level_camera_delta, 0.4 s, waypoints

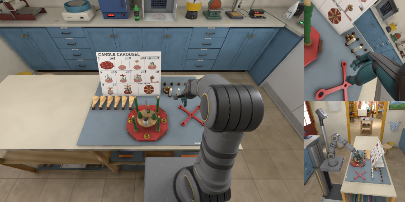R 191 596 456, 9 98 -19, 4 19 98, 26, tips 12 20 105, 20 59 105, 5 58 105. Base. Head 0 52. Camera 721, 0 78 62, 100 0 0

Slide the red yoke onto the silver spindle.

R549530508504444508501t500500500i500500500m500500500 B500500500 E500500
